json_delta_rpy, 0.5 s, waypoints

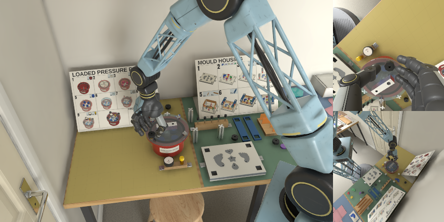R 680 -145 161, -1 0 -100, 100 -4 -1, 40, tips 0 -33 176, 30 30 178, 0 31 178, -30 31 178. Camera 137 536 974, 43 -64 -64, -85 -53 -4

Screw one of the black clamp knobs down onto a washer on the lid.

{"arm": {"position": {"x": 1.0, "y": -3.3, "z": -0.1}, "rotation": {"roll": 0.6, "pitch": -0.2, "yaw": 58.3}, "thumb": {"thumb_x": 0.0, "thumb_y": -0.1, "thumb_z": -0.1}, "index": {"index_x": 0.0, "index_y": -0.4, "index_z": 0.4}, "middle": {"middle_x": 0.0, "middle_y": 0.4, "middle_z": 0.0}, "ring": {"ring_x": 0.0, "ring_y": -0.6, "ring_z": -0.7}}}
